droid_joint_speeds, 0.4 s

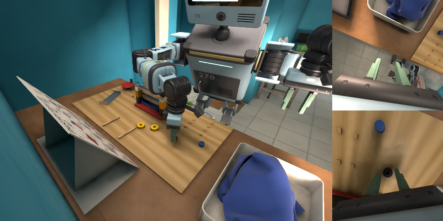R joints 126 10 -91 75 -89 90 -46, 575 -13 39, -1 0 -100, 93 36 -1, 39. L joints 147 71 -84 123 -69 108 -123, 399 333 196, 0 0 -100, 2 -100 0, 39. Torso joints 265. Base. Camera 999 197 470, -72 -42 -55, -52 85 2

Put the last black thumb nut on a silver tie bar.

[-0.04, 0.00, -0.02, 0.01, -0.04, -0.05, 0.01, 0.90, 0.00, 0.00, 0.00, 0.00, 0.00, 0.00, 0.00, 0.65, 0.000, 0.000, 0.000, 0.000]
